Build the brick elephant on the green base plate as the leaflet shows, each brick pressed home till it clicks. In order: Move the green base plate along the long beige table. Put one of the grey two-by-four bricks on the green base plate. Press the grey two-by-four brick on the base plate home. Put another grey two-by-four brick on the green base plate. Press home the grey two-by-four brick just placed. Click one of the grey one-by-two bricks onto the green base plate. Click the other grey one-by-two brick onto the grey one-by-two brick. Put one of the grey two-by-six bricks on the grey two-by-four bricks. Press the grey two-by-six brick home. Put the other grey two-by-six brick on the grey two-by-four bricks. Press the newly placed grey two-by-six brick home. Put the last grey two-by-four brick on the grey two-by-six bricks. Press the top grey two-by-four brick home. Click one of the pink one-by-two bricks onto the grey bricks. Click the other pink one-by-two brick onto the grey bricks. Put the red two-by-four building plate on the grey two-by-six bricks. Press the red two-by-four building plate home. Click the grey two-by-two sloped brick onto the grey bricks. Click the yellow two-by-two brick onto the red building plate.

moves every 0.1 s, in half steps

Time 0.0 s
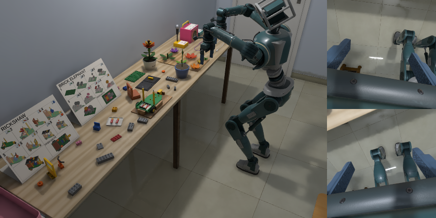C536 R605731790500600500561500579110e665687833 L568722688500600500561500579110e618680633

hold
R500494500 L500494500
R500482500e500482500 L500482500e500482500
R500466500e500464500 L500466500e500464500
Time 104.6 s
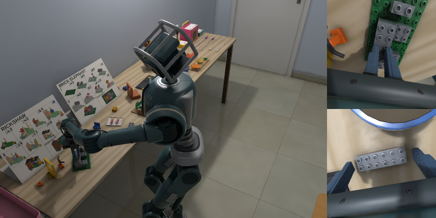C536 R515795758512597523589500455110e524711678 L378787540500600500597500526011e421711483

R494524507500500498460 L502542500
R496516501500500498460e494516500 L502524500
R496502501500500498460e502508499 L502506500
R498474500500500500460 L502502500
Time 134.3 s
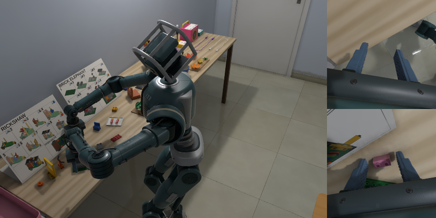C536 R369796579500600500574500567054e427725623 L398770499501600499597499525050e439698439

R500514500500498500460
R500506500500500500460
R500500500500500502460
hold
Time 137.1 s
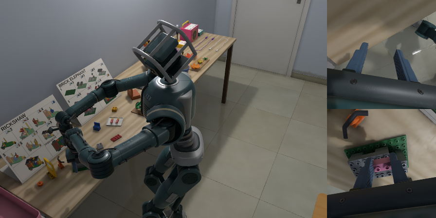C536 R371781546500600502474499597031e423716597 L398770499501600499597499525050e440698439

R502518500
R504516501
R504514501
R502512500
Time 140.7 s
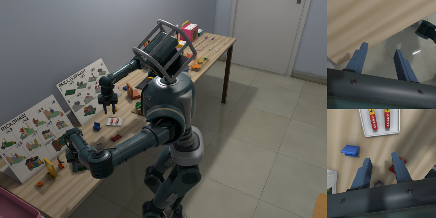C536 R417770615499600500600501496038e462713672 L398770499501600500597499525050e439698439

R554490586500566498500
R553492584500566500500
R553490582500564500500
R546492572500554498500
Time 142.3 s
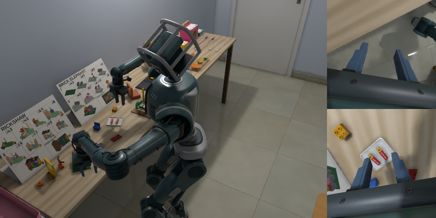C536 R429767634500600501585501448038e485702684 L410770492501600500594499535050e454698437

B476481559
B474478567
B472476573
B470474578
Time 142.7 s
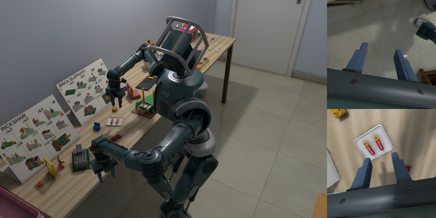C536 R424767626500600500594501466038e470702686 L434770483501600500585499553050e486698437

B468473581
B468472583
B468472583
B468472582
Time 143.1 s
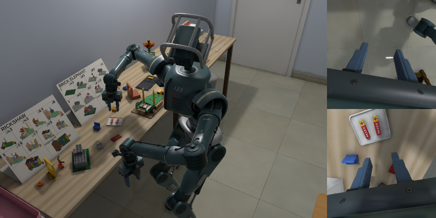C536 R421767615499600500599501489038e451702684 L464770479501600500570499572050e526698447

B468473580
B470475576
B473477571
B475479564
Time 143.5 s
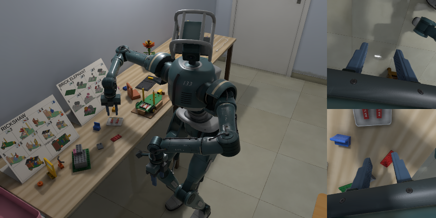C536 R420767605499600500599501511038e435702679 L492770481501600500553499585050e560698464

B478481556
B481485547
B485488538
B489492527
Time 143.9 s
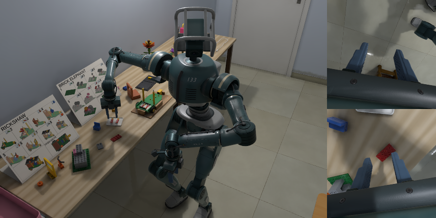C536 R421767600499600500597501523038e425702673 L507770485501600500542499591050e579698478

B493495516
hold
hold
hold
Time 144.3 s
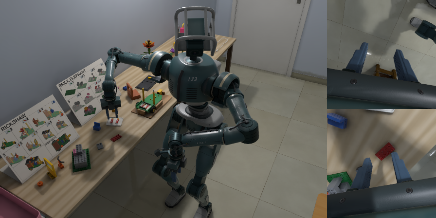C536 R421767598499600500597501525038e423702672 L510770486501600501540499592050e583698482

hold
hold
R500502500 L500502500
R500512500e500512500 L500512500e500512500
R500526500e500528500 L500526500e500526500
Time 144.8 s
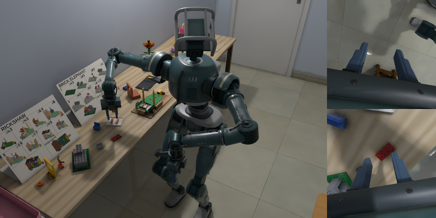C536 R421769598499600500597501525038e423703672 L510772486501600500540499592050e583699482

R500534500e500536500 L500534500e500534500
R500526500e500528500 L500526500e500528500
hold
hold
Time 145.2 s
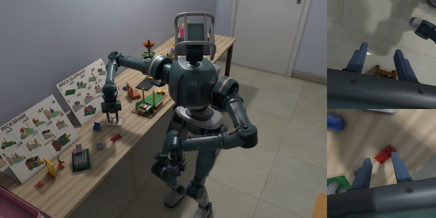C536 R421773598499600500597501525038e423708672 L510776486501600501540499592050e583704482

hold
hold
hold
R500500525498500500516
R499498553
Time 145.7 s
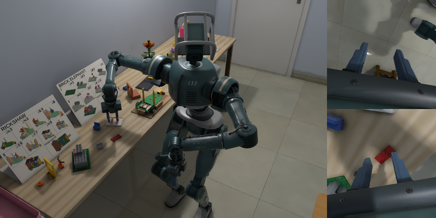C536 R421773600499600500597501525039e424707674 L510776486501600501540499592050e583704482

R498496582496500499500
R499496599494498499500
R499496609494498499500
R498494611495500497500
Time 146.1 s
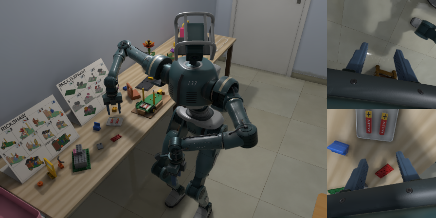C536 R421773619500600496597501526054e440696690 L510776486501600501540499592050e583704482

R498494611495500497500e606452560
R498496611e603462549
R498496611496500499500e600468538
R496496611494500499500e594472528
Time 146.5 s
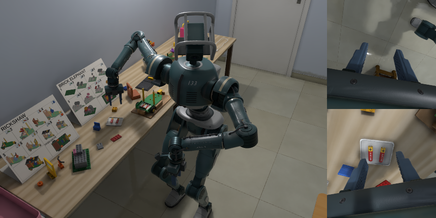C536 R421771642502600492597501525054e461687701 L510776486501600501540499592050e583704482

R496494611494498499500e588482520
R498494611495498497500e577492516
R498494611e567500513
R498496611496500499500
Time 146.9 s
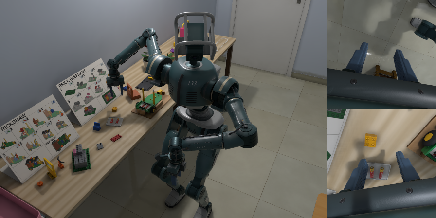C536 R420770665503599488597500526054e478685705 L510776486501600501540499592050e583704482

R498496611494500499500
R498494611495498497500
R498494611495498497500
R498496611494500499500e515524506
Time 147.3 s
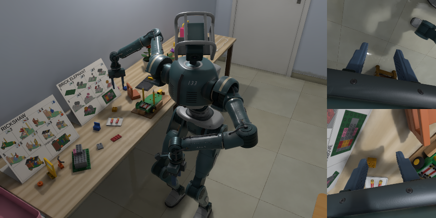C536 R420769688504598483596500526054e486687706 L510776486501600501540499592050e583704482

R498496611496500499500e507526506
R498494611496500499500
R497494609497498497500
R497496609495498497500
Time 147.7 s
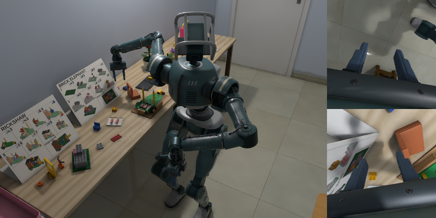C536 R420768712505598479596500526054e486692707 L510776486501600501540499592050e583704482

R497502609494500499500
R498512605496500499500
R497538586498500500500
R493566558498500500500
